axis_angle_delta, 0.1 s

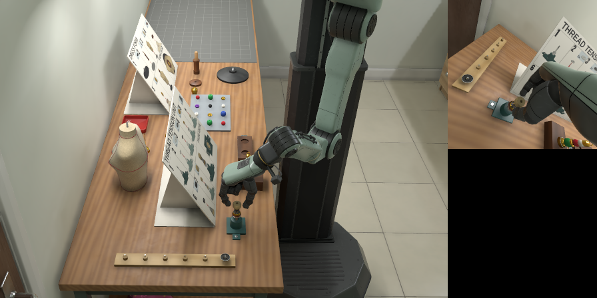R 366 -341 105, 0 0 -100, -17 -98 0, 19, tips 20 29 149, 20 83 150, 8 53 90, -13 48 80. Base. Camera 1485 -431 1163, -79 3 -61, 3 100 2

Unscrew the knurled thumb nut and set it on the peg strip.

position: 0.0 0.0 -0.3; rotation: -0.14 -0.82 0.55 0.2; gripper: 1.9; thumb: 0.0 0.1 -0.1; index: -0.1 0.0 0.0; middle: 0.0 0.0 0.0; ring: 0.0 0.0 0.0
base: 0.0 0.0 0.0
